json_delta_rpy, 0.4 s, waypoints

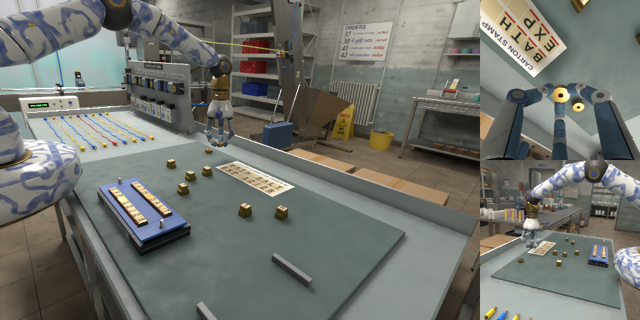R 673 11 80, 1 -1 -100, -36 93 -1, 23, tips 0 -19 147, 17 11 147, -17 9 146. Base. Camera 153 -697 346, 61 71 -35, 76 -64 4

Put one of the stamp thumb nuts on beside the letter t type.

{"arm": {"position": {"x": -121.6, "y": -105.4, "z": 6.8}, "rotation": {"roll": -0.2, "pitch": 0.1, "yaw": 10.2}, "grip": 0.06, "thumb": {"thumb_x": 0.0, "thumb_y": 10.6, "thumb_z": -4.6}, "index": {"index_x": -15.2, "index_y": -9.3, "index_z": -7.9}, "middle": {"middle_x": 12.6, "middle_y": -6.4, "middle_z": -6.4}}}
